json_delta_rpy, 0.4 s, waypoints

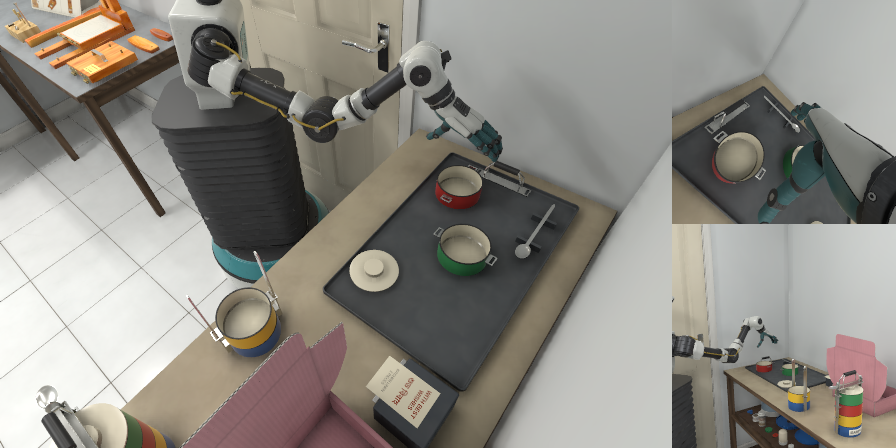R 669 -430 980, 2 2 -100, 89 -46 1, 96, tips 15 -32 110, 21 126 110, 4 127 111, -13 127 108, -30 123 87. Base. Camera 419 -1189 1649, -6 63 -77, 100 -1 -9

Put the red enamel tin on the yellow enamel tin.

{"arm": {"position": {"x": 26.9, "y": 44.3, "z": -78.1}, "rotation": {"roll": -0.9, "pitch": 1.4, "yaw": -11.9}, "thumb": {"thumb_x": 0.3, "thumb_y": 0.4, "thumb_z": 0.3}, "middle": {"middle_x": 0.0, "middle_y": 0.0, "middle_z": -0.1}, "ring": {"ring_x": 0.0, "ring_y": 0.0, "ring_z": 0.1}, "little": {"little_x": 0.0, "little_y": 0.3, "little_z": 0.0}}}
